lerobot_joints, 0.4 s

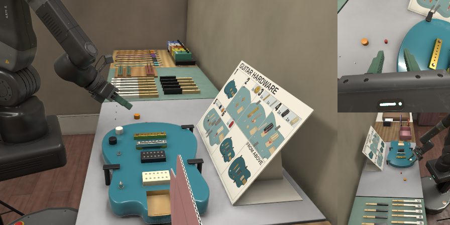R joints 34 17 128 100 25 44, 387 -95 926, 72 2 -69, 14 -98 11, 43. Torso joints 435. Camera 149 -919 1303, 40 81 -43, 90 -44 2
{"j1.pos": 34.1, "j2.pos": 17.1, "j3.pos": 127.5, "j4.pos": 99.7, "j5.pos": 25.4, "j6.pos": 43.9, "grip.pos": 39, "t1.pos": 435.3}

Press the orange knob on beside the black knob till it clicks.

{"j1.pos": 16.4, "j2.pos": 24.6, "j3.pos": 121.7, "j4.pos": 103.3, "j5.pos": 22.8, "j6.pos": 45.2, "grip.pos": 39, "t1.pos": 435.3}
